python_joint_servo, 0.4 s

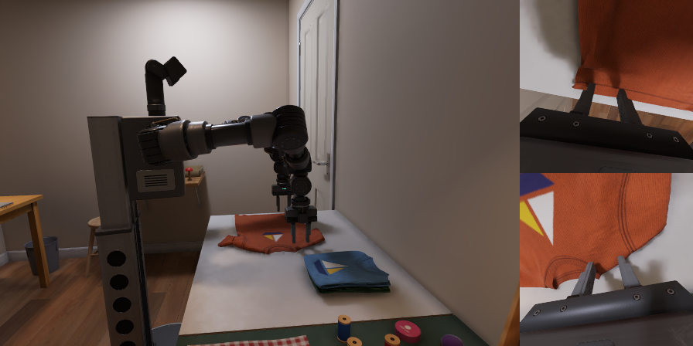R joints 100 22 -127 96 -56 5 -98, 534 -214 32, 0 0 -100, 99 -17 0, 41. L joints 97 11 -126 76 -57 15 -122, 593 149 34, -1 -1 -100, -99 17 1, 40. Torso joints 718. Base. Camera 148 -1148 468, 24 95 -18, 97 -25 -2
right.servo_j([1.738, 0.393, -2.219, 1.681, -0.977, 0.089, -1.708])
right.gripper.move(0.041)
left.servo_j([1.688, 0.185, -2.191, 1.330, -0.998, 0.260, -2.125])
left.gripper.move(0.040)
torso.move(0.718)
base.move(0.000, 0.000, 0.000)

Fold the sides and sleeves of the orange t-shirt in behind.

right.servo_j([1.716, 0.390, -2.223, 1.670, -0.964, 0.072, -1.714])
left.servo_j([1.668, 0.171, -2.200, 1.315, -0.991, 0.243, -2.123])
